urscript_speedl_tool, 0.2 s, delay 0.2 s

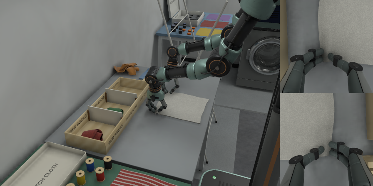R 160 782 1384, -11 97 -24, -92 0 39, 10, tips 0 -13 143, 12 13 144, -12 14 144. L 81 782 1191, 10 97 24, 92 0 -38, 9, tips 0 12 143, 12 -14 145, -12 -15 144. Base. Camera 800, -1 50 87, 100 1 0

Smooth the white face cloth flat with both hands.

speedl(in_tool([0.000, -0.009, -0.001, 0.00, 0.00, 0.00]), a=5) # right
rq_move(240) # right
set_thumb([0.000, -0.010, 0.005]) # right
set_index([0.000, -0.001, 0.005]) # right
set_middle([0.000, 0.002, 0.005]) # right
speedl(in_tool([0.000, 0.008, -0.001, 0.00, 0.00, 0.00]), a=5) # left
rq_move(250) # left
set_thumb([0.000, -0.006, -0.002]) # left
set_index([0.000, 0.000, 0.000]) # left
set_middle([0.000, 0.006, 0.001]) # left
set_base([0.000, 0.000, 0.00])
